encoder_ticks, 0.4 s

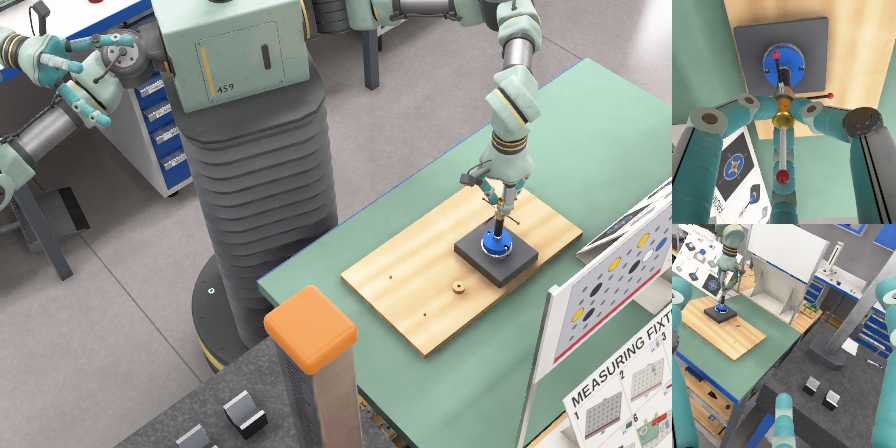R joints 52 59 42 142 -93 102 -79, 266 -255 483, 65 75 -7, 74 -65 -17, 142, tips 0 -82 147, 71 41 147, -71 41 147. L joints 113 51 -112 84 -110 106 -139, 535 373 185, 0 0 -100, -71 -71 0, 13, tips 0 14 146, 13 -7 146, -13 -8 146. Torso joints 397. Base. Camera 1440 -166 1370, -62 15 -77, 31 95 -7
2644,2721,2522,3668,984,3212,1154,142,0,-82,147,71,41,147,-71,41,147,3330,2633,773,3005,802,3253,468,13,0,14,146,13,-7,146,-13,-8,146,397,0,0,2048

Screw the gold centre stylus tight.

2644,2721,2522,3668,984,3212,1154,142,0,-82,147,71,41,147,-71,41,147,3343,2629,750,3003,821,3238,181,18,0,17,146,16,-8,146,-15,-9,146,397,0,0,2048
